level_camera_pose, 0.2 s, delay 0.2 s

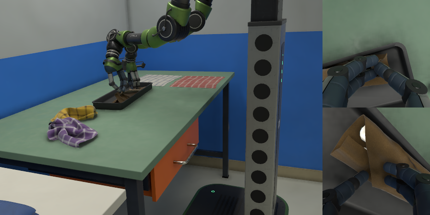R -167 372 1663, 11 97 -20, 46 -23 -86, 22, tips 0 -20 146, 12 19 146, -12 19 147. L -206 320 1414, 23 97 -9, -63 7 -77, 0, tips 0 5 145, 12 -5 147, -12 -6 146. Base. Camera 1204, -1 28 96, 100 5 0
R458593666511597480546477414022t500500500i500500500m500500500 L449580604523597491437507423000t500500500i500500500m500500500 B500500500

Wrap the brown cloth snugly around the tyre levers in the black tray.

R458593665511597480546477414003t500513496i500490498m500490498 Lt500485492i500513493m500510495
